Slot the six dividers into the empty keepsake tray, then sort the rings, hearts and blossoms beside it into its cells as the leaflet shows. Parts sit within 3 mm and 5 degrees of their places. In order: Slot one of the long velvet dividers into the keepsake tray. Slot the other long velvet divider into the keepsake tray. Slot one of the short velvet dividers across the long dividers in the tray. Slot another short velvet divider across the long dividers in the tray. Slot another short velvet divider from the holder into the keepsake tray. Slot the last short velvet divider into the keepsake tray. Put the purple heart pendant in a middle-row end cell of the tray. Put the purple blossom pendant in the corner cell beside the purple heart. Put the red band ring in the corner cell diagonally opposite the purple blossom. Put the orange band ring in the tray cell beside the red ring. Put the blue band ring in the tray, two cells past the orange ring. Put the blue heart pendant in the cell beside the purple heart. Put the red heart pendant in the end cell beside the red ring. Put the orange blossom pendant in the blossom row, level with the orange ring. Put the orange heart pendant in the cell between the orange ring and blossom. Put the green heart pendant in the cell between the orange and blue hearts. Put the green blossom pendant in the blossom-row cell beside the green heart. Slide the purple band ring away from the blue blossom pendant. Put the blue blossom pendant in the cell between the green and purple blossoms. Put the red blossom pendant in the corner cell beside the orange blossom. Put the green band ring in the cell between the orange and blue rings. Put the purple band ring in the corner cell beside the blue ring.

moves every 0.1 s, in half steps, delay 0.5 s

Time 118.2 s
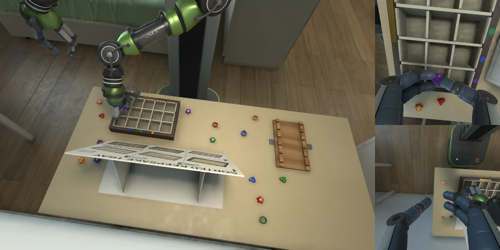C562 R405620379500600500600500502022t500480646i512519646m488519646e460595451 L443673358501600503487503401007t500512629i512488631m488489630e519585406

L498506500
L498508500
L500508500
L500506502
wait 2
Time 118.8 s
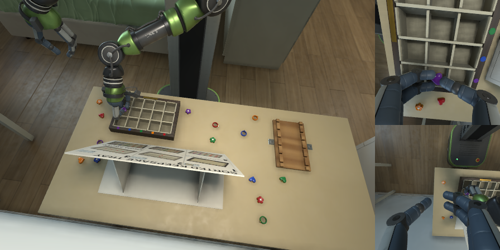C562 R405620379500600500600500502022t500480646i512519646m488519646e460595451 L443674359501600503487503401007t500512629i512488631m488489630e519585406

hold
Lt500497499i500502499m500502499
Lt500499500i500501500m500501500
Lt500501500i500499500m500499500
